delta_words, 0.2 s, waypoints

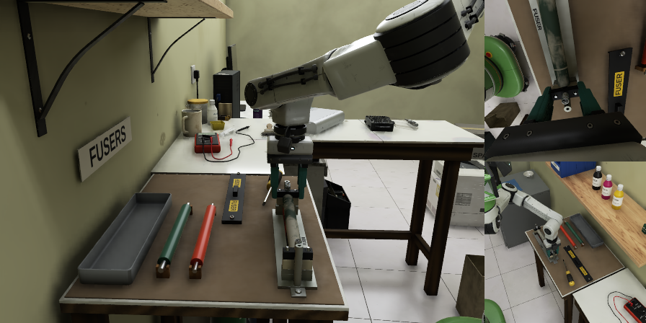R 102 339 836, 0 100 0, -100 0 4, 48. Base. Camera 398, 0 31 95, 100 0 0

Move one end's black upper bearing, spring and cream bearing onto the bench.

R up 11 close 10
